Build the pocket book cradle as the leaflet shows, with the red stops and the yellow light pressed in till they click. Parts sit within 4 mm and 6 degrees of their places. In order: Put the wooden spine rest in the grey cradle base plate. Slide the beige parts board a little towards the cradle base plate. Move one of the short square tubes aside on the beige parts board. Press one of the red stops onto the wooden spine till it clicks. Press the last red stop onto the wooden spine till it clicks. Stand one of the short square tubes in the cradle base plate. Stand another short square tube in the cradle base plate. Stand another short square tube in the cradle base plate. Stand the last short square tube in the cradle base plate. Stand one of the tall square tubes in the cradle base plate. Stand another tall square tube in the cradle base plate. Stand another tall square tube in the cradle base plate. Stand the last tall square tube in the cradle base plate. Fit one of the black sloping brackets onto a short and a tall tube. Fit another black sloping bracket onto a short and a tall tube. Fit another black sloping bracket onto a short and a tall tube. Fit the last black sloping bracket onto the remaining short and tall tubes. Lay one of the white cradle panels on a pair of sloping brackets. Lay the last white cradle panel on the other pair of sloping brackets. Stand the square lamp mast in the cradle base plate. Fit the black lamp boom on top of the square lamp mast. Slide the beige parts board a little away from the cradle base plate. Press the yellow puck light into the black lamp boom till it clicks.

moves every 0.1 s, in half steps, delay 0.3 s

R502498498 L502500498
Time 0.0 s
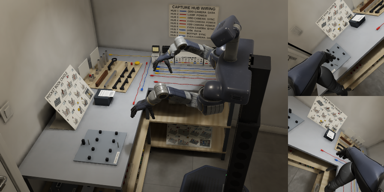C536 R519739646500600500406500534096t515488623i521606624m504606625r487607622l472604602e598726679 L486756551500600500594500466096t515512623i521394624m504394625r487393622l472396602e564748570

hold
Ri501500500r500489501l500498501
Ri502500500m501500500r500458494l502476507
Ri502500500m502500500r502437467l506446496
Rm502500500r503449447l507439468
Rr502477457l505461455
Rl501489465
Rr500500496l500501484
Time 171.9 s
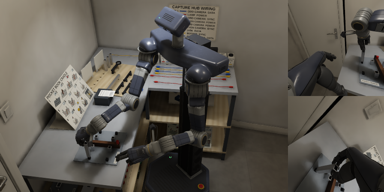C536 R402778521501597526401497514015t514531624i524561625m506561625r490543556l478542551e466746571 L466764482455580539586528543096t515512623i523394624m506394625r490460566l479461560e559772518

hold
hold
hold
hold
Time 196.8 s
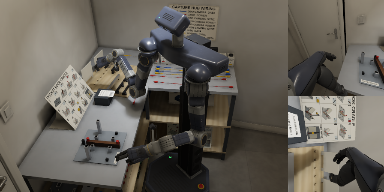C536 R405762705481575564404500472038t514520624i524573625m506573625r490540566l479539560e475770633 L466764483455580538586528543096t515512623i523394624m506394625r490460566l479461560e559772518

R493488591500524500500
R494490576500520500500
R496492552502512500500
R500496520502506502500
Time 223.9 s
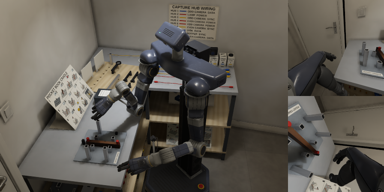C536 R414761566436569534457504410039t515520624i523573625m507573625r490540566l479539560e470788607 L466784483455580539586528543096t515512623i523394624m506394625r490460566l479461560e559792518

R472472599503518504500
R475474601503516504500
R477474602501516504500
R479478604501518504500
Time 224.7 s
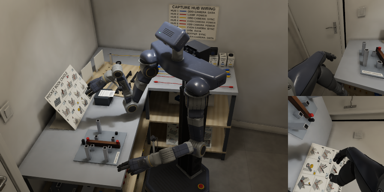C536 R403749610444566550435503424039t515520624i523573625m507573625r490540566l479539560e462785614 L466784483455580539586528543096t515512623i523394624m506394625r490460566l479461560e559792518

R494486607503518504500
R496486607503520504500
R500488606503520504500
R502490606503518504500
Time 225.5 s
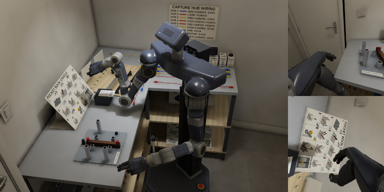C536 R401743657457562566417501445039t515520624i523573625m507573625r490540566l479539560e455781627 L466784483455580539586528543096t515512623i523394624m506394625r490460566l479461560e559792518

R516498605503518504500
R516498605503518504500
R516498605503518504500
R518498604503518504500
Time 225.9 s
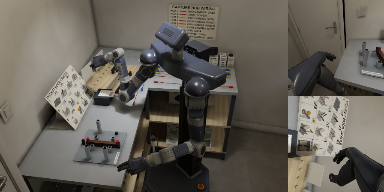C536 R403743680465561571410499456039t515520624i523573625m507573625r490540566l479539560e455780635 L466784483455580538586528543096t515512623i523394624m506394625r490460566l479461560e559792518

R518500604501518504500
R516498605501518504500
R516498605503518504500
R517498601503518504500
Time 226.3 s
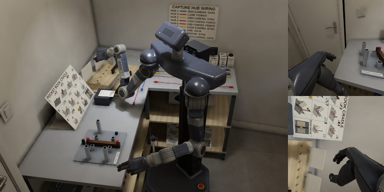C536 R407743700473559576406498467039t515520624i523573625m507573625r490540566l479539560e454778642 L466784483455580538586528543096t515512623i523394624m506394625r490460566l479461560e559792518

R515500587503516504500
R511498567503512504500
R507498537
R504498511502502502500
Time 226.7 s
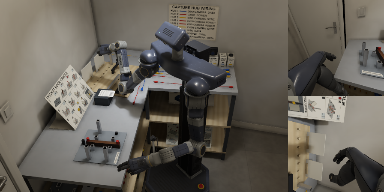C536 R411743726483558579402496482039t515520624i523573625m507573625r490540566l479539560e454774650 L466784483455580538586528543096t515512623i523394624m506394625r490460566l479461560e559792518

hold
hold
hold
R504498499
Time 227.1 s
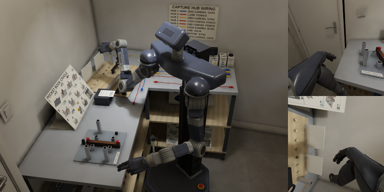C536 R412743733485557581401495486039t515520624i523573625m507573625r490540566l479539560e454772653 L466784483455580538586528543096t515512623i523394624m506394625r490460566l479461560e559792518

R504502499 L502502500
R504514499e498514498 L502516500e500516500
R502530500e498532500 L502532500e500534500
R502544500e500544500 L502546500e500544502
R502550500e503548495 L502552500e501544506
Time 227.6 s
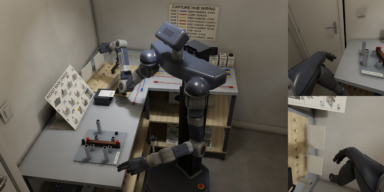C536 R412744733485557581401495486039t515520624i523573625m507573625r490540566l479539560e454772653 L466784483455580538586528543096t515512623i523394624m506394625r490460566l479461560e559792518

R502546500e504546497 L504548499e501542504
R504538499e500540500 L504540501e500540500
R504538499e498540500 L502538502e500540498
R504536499e496538503 L502536500e499540496
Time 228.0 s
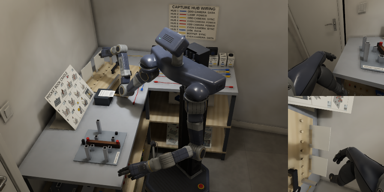C536 R412754733485557581401495486039t515520624i523573625m507573625r490540566l479539560e454781652 L466795483455580538586528543096t515512623i523394624m506394625r490460566l479461560e559800519

R502526500e493532507 L502526500e498538490
hold
hold
hold
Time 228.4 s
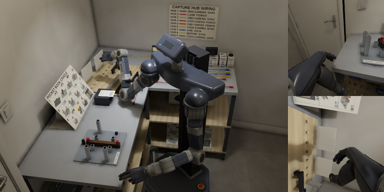C536 R412762733485557581401495486039t515520624i523573625m507573625r490540566l479539560e454790652 L466803483455580538586528543096t515512623i523394624m506394625r490460566l479461560e559809519

hold
hold
R500498533500506502500
R495498570500512502500
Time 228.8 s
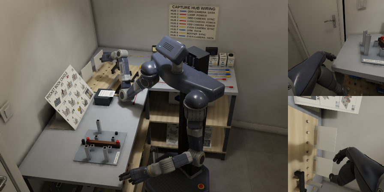C536 R412763733485557581401495486039t515520624i523573625m507573625r490540566l479539560e453792653 L466804483455580538586528543096t515512623i523394624m506394625r490460566l479461560e559812518

R494500593501516504500
R493502601501518504500
R493510601501518504500
R493520599503518504500
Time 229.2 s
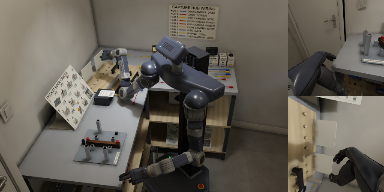C536 R411763743489557582401494491039t515520624i523573625m507573625r490540566l479539560e453790656 L466804483455580538586528543096t515512623i523394624m506394625r490460566l479461560e559812518

R492534597503516504500
R492544593503516506500
R493550589503516506500
R494550585503514504500
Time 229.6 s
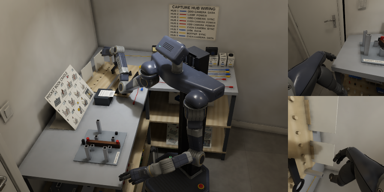C536 R410766765499556583400492505039t515520624i523573625m507573625r490540566l479539560e452782664 L466804483455580538586528543096t515512623i523394624m506394625r490460566l479461560e559812518

R498544574502510502500
R501534557502506502500
R502518530
hold
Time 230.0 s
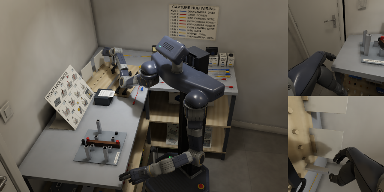C536 R408777784507556583402489515039t515520624i523573625m507573625r490540566l479539560e454776671 L466804483455580538586528543096t515512623i523394624m506394625r490460566l479461560e559812518

R502498500
hold
R503500504
R503508518
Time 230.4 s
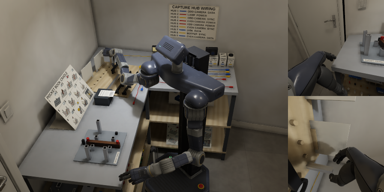C536 R408781790508555583402489517039t515520624i523573625m507573625r490540566l479539560e455772675 L466804483455580538586528543096t515512623i523394624m506394625r490460566l479461560e559812518

R506518531502498502500
R506520533
R505516527500498500500
R504512522
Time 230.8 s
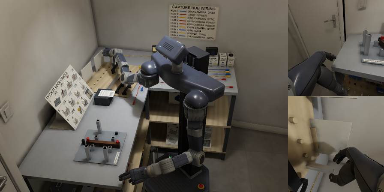C536 R408783792508555583402489517039t515520624i523573625m507573625r490540566l479539560e456771676 L466804483455580538586528543096t515512623i523394624m506394625r490460566l479461560e559812518

R503510518
R504504511
R503500504
hold
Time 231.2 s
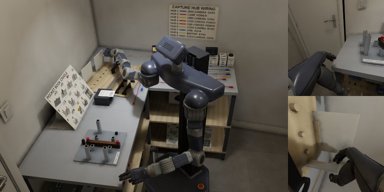C536 R409787798507555583402489516039t515520624i523573625m507573625r490540566l479539560e459765682 L466804483455580538586528543096t515512623i523394624m506394625r490460566l479461560e559812518

Rt500504500i500496500m500496500
Rt500512500i500488500m500488500
hold
Rt500511500i500488500m500488500
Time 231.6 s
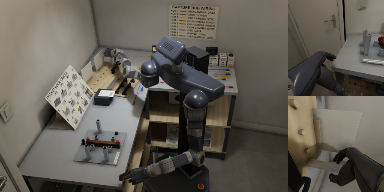C536 R409787799507555583402488516038t515520624i523573625m507573625r490540566l479539560e460762683 L466804483455580538586528543096t515512623i523394624m506394625r490460566l479461560e559812518

Rt500503500i500495500m500495500
Rt501502499i500499499m500499499
Rt502510496i499497498m499497497r500500497l500501498
Rt502517494i499494497m499495496l500500497
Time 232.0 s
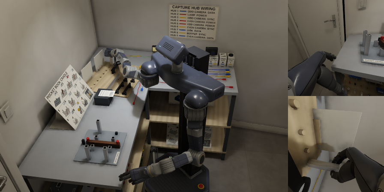C536 R409787799507555583402488516017t515529625i524561626m507562626r490540566l479539560e460762683 L466804483455580538586528543096t515512623i523394624m506394625r490460566l479461560e559812518

R504496499m499493497r500500497l501500497
R504486497t502516495i499492497m500492497r500500497l501500497
R502474498i499492498r500500497
R502462500r500500497l500500498
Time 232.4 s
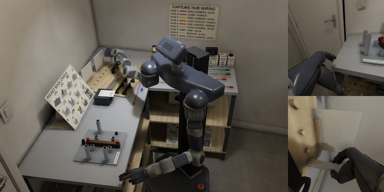C536 R409787799507555583402488516016t515531624i524561625m506562625r490540564l479539557e460762683 L466804483455580538586528543096t515512623i523394624m506394625r490460566l479461560e559812518

R502460500r500500497l500500498
R504474499
R502488500r500501497l500501498
R502496500
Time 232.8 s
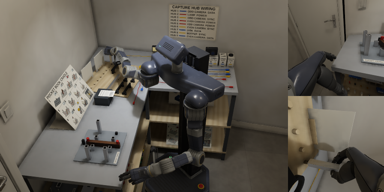C536 R409782799507555583402488516015t515531624i524561625m507561625r491540560l479539555e460762683 L466804483455580538586528543096t515512623i523394624m506394625r490460566l479461560e559812518

hold
R505496495r499501499l500501499
R512482479
R521468461
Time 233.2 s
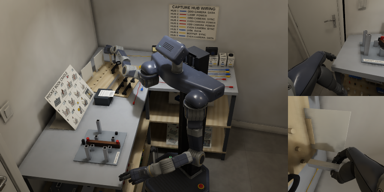C536 R409780799507555583402488516015t515531624i524561625m507561625r491541558l479540552e460760684 L466804483455580538586528543096t515512623i523394624m506394625r490460566l479461560e559812518

R529458448r500501499l500501499
R532452443e485544462
R529458450e486530470
R525468462e490518480
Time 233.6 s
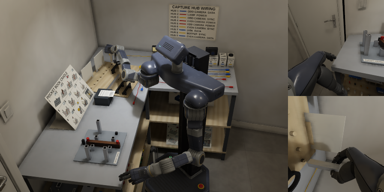C536 R412775794507555584402488515015t515531624i524561625m507561625r490541557l478541552e458767680 L466804483455580538586528543096t515512623i523394624m506394625r490460566l479461560e559812518

R517484480
R507494493500500500500
hold
R502498500
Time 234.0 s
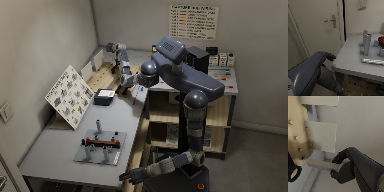C536 R417767784507554584402488515015t515531624i524561625m507561625r490542556l478542551e455774673 L466804483455580538586528543096t515512623i523394624m506394625r490460566l479461560e559812518

hold
hold
R504496499
R506496497
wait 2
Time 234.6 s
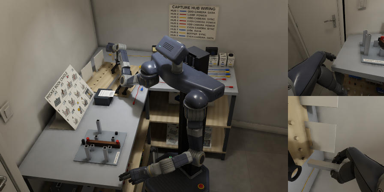C536 R417767783507554584402488515015t515531624i524561625m507561625r490542556l478542551e455775673 L466804483455580538586528543096t515512623i523394624m506394625r490460566l479461560e559812518

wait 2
R504494497
R504482487
R505464473e502504498
R506450458500500498500e506508499
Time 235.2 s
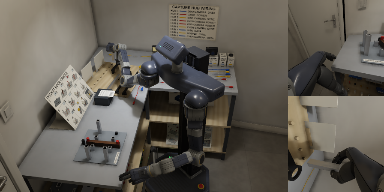C536 R417767783507554584402488515015t515531624i524561625m507561625r490542556l478542551e455775673 L466804483455580538586528543096t515512623i523394624m506394625r490460566l479461560e559812518

R507440442500498498500e506510497
R506434424e503510495
R503432410e503512493
R501436398t501516495i498492497m499494498r500501500e503512493
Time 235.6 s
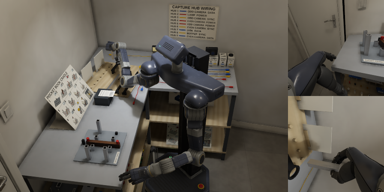C536 R417760778507554584402489515015t515531624i524561625m507561625r490542556l478542551e455776672 L466804483455580538586528543096t515512623i523394624m506394625r490460566l479461560e559812518

R501444392498498498500e503510493
R503454391e503508495
R507466397498498500500e503510495
R507476411e503508495
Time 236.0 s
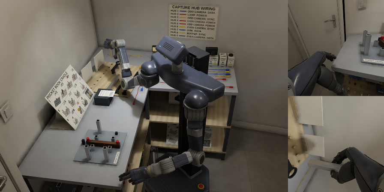C536 R417747759506554584402489514015t515531624i524561625m507561625r490542556l478542551e456779671 L466804483455580538586528543096t515512623i523394624m506394625r490460566l479461560e559812518

R507482429498498500500e502504498
R505490454e500502498
R504496479
hold
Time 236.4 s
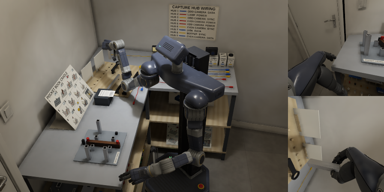C536 R417739737505554584401489513015t515531624i523561625m506561625r490543556l478542551e457781669 L466804483455580538586528543096t515512623i523394624m506394625r490460566l479461560e559812518

R504498499
hold
hold
R509496464
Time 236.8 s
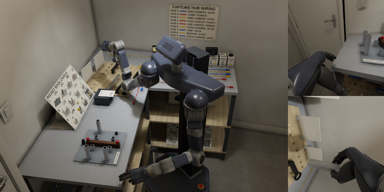C536 R418738730504555583401489512015t515531624i523561625m506561625r490543556l478542551e457781669 L466804483455580538586528543096t515512623i523394624m506394625r490460566l479461560e559812518

R515496428
R516496405500498500500
R517494397
R518496393
R518498395498498500500
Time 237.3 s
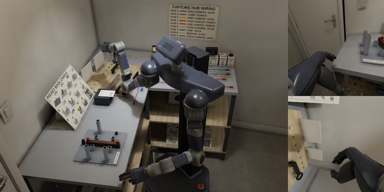C536 R419738723504555584401489512015t515531624i523561625m506561625r490543556l478542551e456783667 L466804483455580538586528543096t515512623i523394624m506394625r490460566l479461560e559812518

R515496411
R513494430500500500500e450494440
R511496439500500500500e428496392
R511498429e429492363
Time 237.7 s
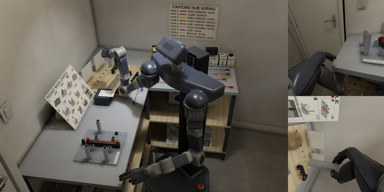C536 R422737700503555584401489510015t515531624i523561625m506561625r490543556l478542551e452784662 L466804483455580538586528543096t515512623i523394624m506394625r490460566l479461560e559812518

R515498411e443486352
R519498399500500498500e461484353
R520496394e483486359
R520496394500500498500e503490369
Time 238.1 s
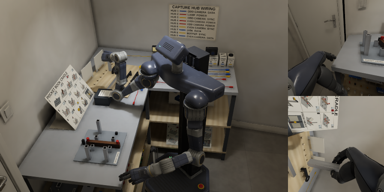C536 R423737685501555584401488509015t515531624i523561625m506561625r490543556l478542551e439782643 L466804483455581538586528543096t515512623i523394624m506394625r490460566l479461560e559812518

R518494393500498500500e519494378
R518496393e533500388
R518496393t501515495m500493497e548504389
R516496393500500498500e564506388
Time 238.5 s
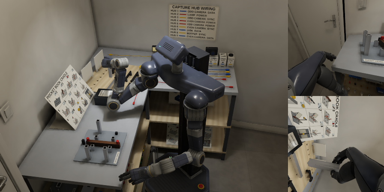C536 R427736663501555584401489509015t515531624i523561625m506561625r490543556l478542551e434780613 L466804483455580538586528543096t515512623i523394624m506394625r490460566l479461560e559812518

R516494393e578506395
R518494393e586508408
R518496395500500500500e591506421
R516498395500498500500e593502431
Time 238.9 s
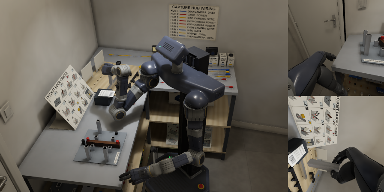C536 R430736639500555584401489507015t515531624i523561625m506561625r490543556l478542551e444781588 L466804483455580538586528543096t515512623i523394624m506394625r490460566l479461560e559812518

R516498395e591496442
R516496395e592490448
R516496395498498500500e591484454
R517498397e588478461
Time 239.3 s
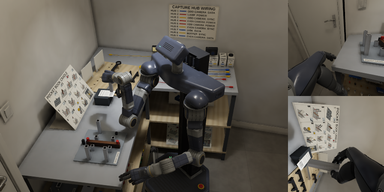C536 R433735616499555584401489507015t515531624i523561625m506561625r490543556l478542551e463782570 L466804483455580538586528543096t515512623i523394624m506394625r490460566l479461560e559812518

R517498397e585472465
R515510401500498498500e583474474
R515532408e581486486
R513558428500498500500e578502503
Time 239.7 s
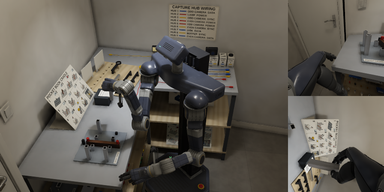C536 R436735592498555583401488506015t515531624i523561625m506561625r490543556l478542551e483779560 L466804482455580539586528543096t515512623i523394624m506394625r490460566l479461560e559812518

R506584458e575522520
R503600483e569534529
R502606498e566534534
R500604502e552534539
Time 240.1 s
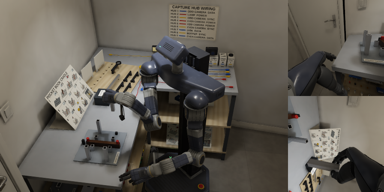C536 R439741572498554584401489505015t515531624i523561625m506561625r490543556l478542551e501776556 L466804482455580539586528543096t515512623i523394624m506394625r490460566l479461560e559812518

R500598502e528540541
R501586504e510542539
R501570504
R500548502
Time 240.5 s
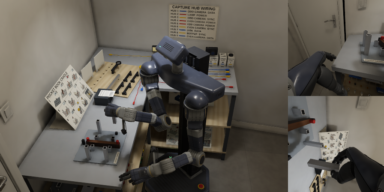C536 R439764569498554584401489504015t515531624i523561625m506561625r490543556l478542551e515783564 L466804482455580539586528543096t515512623i523394624m506394625r490460566l479461560e559812518

R500522502
hold
hold
hold
